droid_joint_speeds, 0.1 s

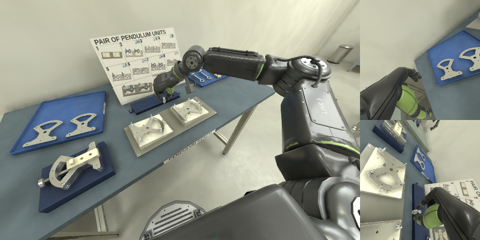R joints 102 45 -96 99 101 -48 -28, 537 -100 73, 31 -2 -95, 24 97 6, 4, tips 15 33 125, 16 58 126, 7 45 64, -10 42 57, -22 41 52. L joints 109 86 -75 103 80 -91 30, 420 481 181, 1 -1 -100, -96 -26 0, 80, tips 15 1 124, 24 -95 125, 7 -94 125, -10 -40 66, -22 -39 60. Torso joints 289. Base. Camera 96 -25 407, 64 -22 -74, -33 -94 0

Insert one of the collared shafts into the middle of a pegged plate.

[0.15, -0.12, -0.03, 0.66, -0.49, 0.07, 1.07, 1.00, 0.000, 0.000, 0.000, 0.000, 0.000, 0.000, 0.000, 0.000, 0.000, 0.000, 0.000, 0.000, 0.000, 0.000, 0.000, 0.00, 0.00, 0.00, 0.00, 0.00, 0.00, 0.00, 0.16, 0.000, 0.000, 0.000, 0.000, 0.000, 0.000, 0.000, 0.000, 0.000, 0.000, 0.000, 0.000, 0.000, 0.000, 0.000, 0.000, 0.000, 0.000, 0.00]
